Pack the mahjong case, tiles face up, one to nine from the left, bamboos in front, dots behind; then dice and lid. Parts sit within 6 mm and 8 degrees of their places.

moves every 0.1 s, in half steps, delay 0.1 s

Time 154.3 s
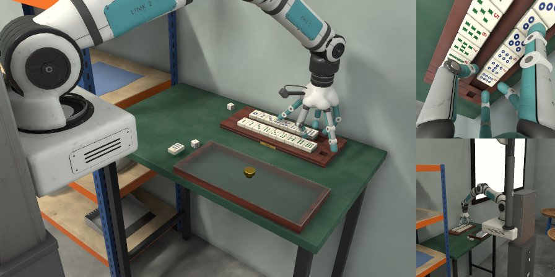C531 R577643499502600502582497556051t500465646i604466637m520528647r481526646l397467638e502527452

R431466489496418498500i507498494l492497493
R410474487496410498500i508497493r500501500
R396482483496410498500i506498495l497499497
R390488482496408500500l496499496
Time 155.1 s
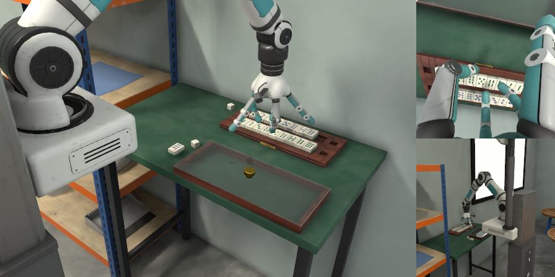C531 R540635494503600500476501597051t500466646i611464631m520528647r480527646l390464632e483498449

R378498479496408500500
R380500480495410502500
R382500481495410502500
R383502479495408502500
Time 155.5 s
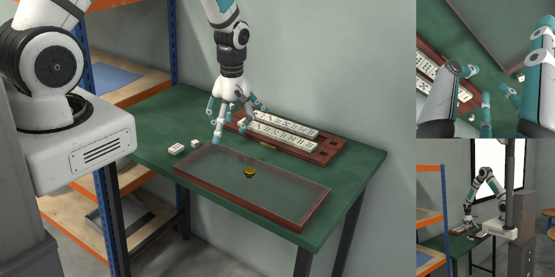C531 R514635490504600499420504560051t500466646i611464631m520528647r480527646l390464632e470489448

R386506481495408502500
R392510481495410502500
R404518484495412502500
R419524486496414505500
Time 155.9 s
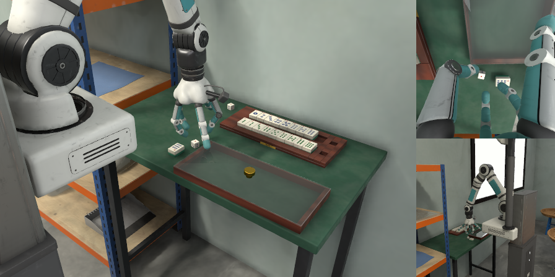C531 R490636486505600498400505496051t500466646i611464631m520528647r480527646l390464632e459484448

R444526488496430505500
R471522492497452503500
R489516495499474502500
hold
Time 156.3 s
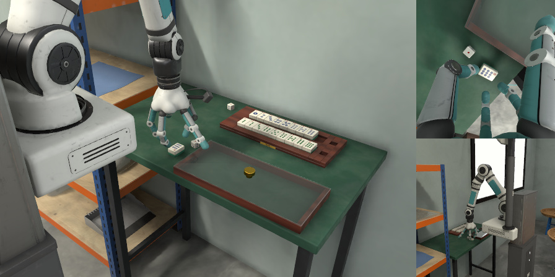C531 R477642484504600496415502447051t500466646i611464631m520528647r480527646l390464632e456485452

hold
hold
hold
hold
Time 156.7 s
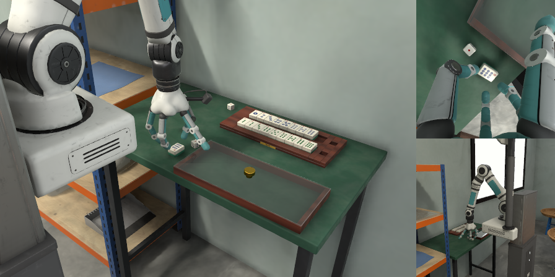C531 R477642484504600497417501444051t500466646i611464631m520528647r480527646l390464632e456485453

hold
R502498496
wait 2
R501502498
R501512498
